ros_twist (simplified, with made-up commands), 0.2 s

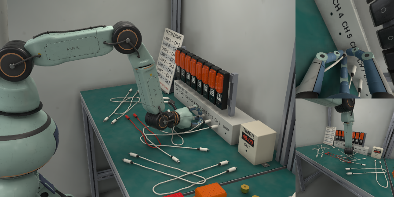R 677 -12 32, 92 29 -27, 39 -78 48, 6, tips 0 -12 145, 14 5 145, -7 1 144. Base. Camera 24 -1136 681, 32 86 -40, 94 -35 -2

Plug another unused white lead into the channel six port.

twist: {linear: {x: -0.047, y: -0.003, z: 0.000}, angular: {x: 0.00, y: 0.00, z: 0.00}}
gripper: {position: 0.022}
thumb: {thumb_x: 0.000, thumb_y: 0.000, thumb_z: 0.000}
index: {index_x: 0.000, index_y: 0.000, index_z: 0.000}
middle: {middle_x: 0.000, middle_y: 0.000, middle_z: 0.000}
cmd_vel: {linear: {x: 0.000, y: 0.000}, angular: {z: 0.00}}
